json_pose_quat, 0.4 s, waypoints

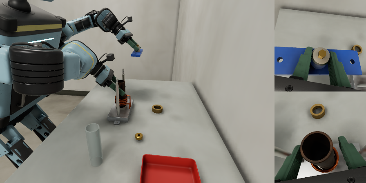R 491 0 965, 72 12 -68, 16 -99 0, 64. L 529 264 1105, 75 -13 -65, -17 -98 -1, 29. Base. Camera 628 -630 1251, -10 90 -42, 99 11 1
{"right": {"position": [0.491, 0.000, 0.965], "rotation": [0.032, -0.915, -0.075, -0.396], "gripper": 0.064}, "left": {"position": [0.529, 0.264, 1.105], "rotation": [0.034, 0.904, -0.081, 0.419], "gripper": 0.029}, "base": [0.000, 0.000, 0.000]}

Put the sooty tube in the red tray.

{"right": {"position": [0.494, 0.000, 0.961], "rotation": [0.033, -0.914, -0.076, -0.396]}, "left": {"position": [0.529, 0.264, 1.106], "rotation": [0.034, 0.903, -0.081, 0.420], "gripper": 0.001}}
